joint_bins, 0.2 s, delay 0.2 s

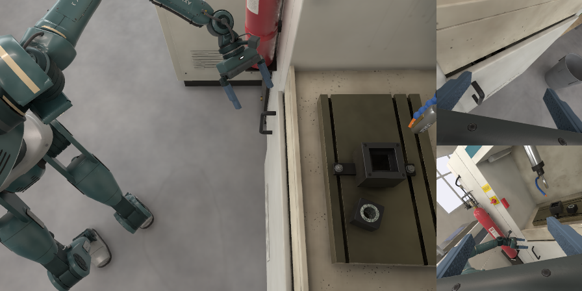R joints 85 17 -33 125 77 -62 -130, 299 73 1317, 18 98 -7, 93 -20 -32, 110. L joints 82 119 -113 90 -23 35 -77, 283 631 848, 75 -14 -64, -7 -99 14, 110. Torso joints 343. Camera 623 252 1669, -33 23 -92, 68 73 -7

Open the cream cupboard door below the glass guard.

129 128 128 127 128 128 128 255 121 126 117 120 143 122 106 255 127
